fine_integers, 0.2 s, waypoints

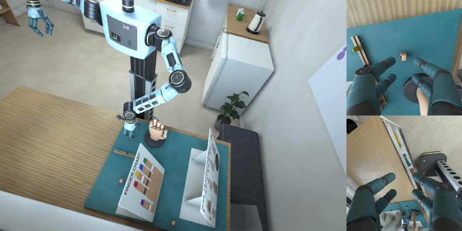R 283 -442 410, 17 13 -98, -98 15 -15, 31, tips 19 -24 131, 19 24 131, -19 23 131, -19 -24 131. L 418 261 86, 0 3 -100, -100 -9 0, 31, tips 18 24 131, 19 -24 131, -19 -24 131, -19 24 131. Base. Camera 878 623 1051, -59 -17 -79, -45 88 15
28316,-44158,40953,-19188,22085,-257,3117,1861,-2377,13068,1857,2359,13086,-1857,2347,13080,-1857,-2351,13100,41751,26087,8611,-23014,21008,322,3126,1802,2360,13129,1857,-2386,13145,-1857,-2385,13090,-1857,2353,13102,0,0,0

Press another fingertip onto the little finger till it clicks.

28317,-44244,40919,-19172,22049,-160,3165,1861,-2447,13069,1857,2320,13060,-1857,2279,13026,-1857,-2358,13086,41834,26077,8244,-23173,21130,-4,3125,1805,2357,13133,1857,-2375,13150,-1857,-2420,13097,-1857,2295,13136,39,-54,8
